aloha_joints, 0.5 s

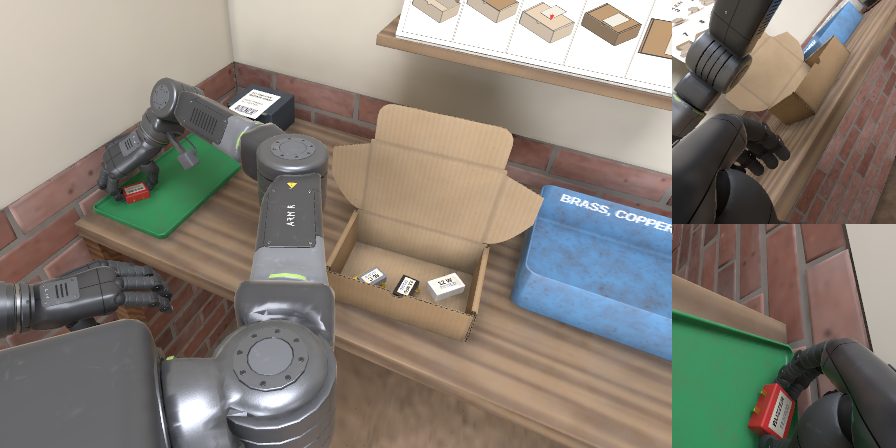R joints 95 23 -87 50 120 -62 -89, 683 -104 23, 34 6 -94, -16 99 0, 39, tips 15 19 124, 24 73 126, 6 73 125, -10 41 57, -21 41 52. L joints 36 13 -42 133 54 -70 -19, 328 -99 62, 18 -49 -85, 0 87 -50, 60, tips 15 -10 125, 21 -84 125, 4 -84 125, -13 -85 121, -28 -87 109. Torso joints 180. Base. Camera -127 -188 614, 68 -29 -68, -36 -93 4
[0.623, 0.232, -0.728, 2.314, 0.936, -1.226, -0.331, 0.62, 0.015, -0.010, 0.125, 0.021, -0.084, 0.125, 0.004, -0.084, 0.125, -0.013, -0.085, 0.121, -0.028, -0.087, 0.109, 1.654, 0.402, -1.523, 0.865, 2.099, -1.079, -1.555, 0.40, 0.015, 0.019, 0.124, 0.024, 0.073, 0.126, 0.006, 0.073, 0.125, -0.010, 0.041, 0.057, -0.021, 0.041, 0.052, 0.180, 0.000, 0.000, 0.000]

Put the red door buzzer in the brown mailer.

[0.622, 0.232, -0.728, 2.314, 0.935, -1.226, -0.331, 0.62, 0.015, -0.010, 0.125, 0.022, -0.085, 0.125, 0.004, -0.085, 0.125, -0.013, -0.085, 0.121, -0.028, -0.087, 0.109, 1.683, 0.414, -1.514, 0.889, 2.092, -1.101, -1.523, 0.25, 0.017, 0.040, 0.120, 0.023, 0.061, 0.123, 0.006, 0.064, 0.122, -0.011, 0.042, 0.056, -0.021, 0.042, 0.051, 0.180, 0.000, 0.000, 0.000]
